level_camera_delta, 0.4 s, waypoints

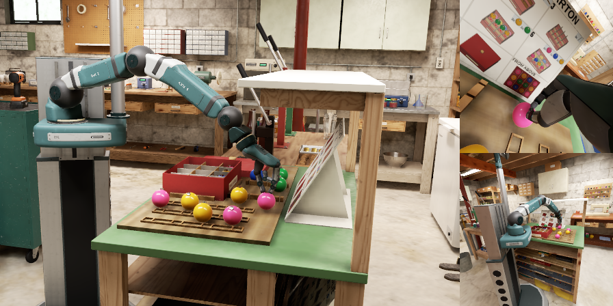R 121 384 1341, 3 100 -1, 90 -3 -43, 2, tips 15 34 124, 16 58 125, 7 44 67. Base. Camera 1308, 1 20 98, 100 -3 0

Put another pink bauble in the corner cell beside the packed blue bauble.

R480351518500499500499t500504499i500496499m500500500 B500500500
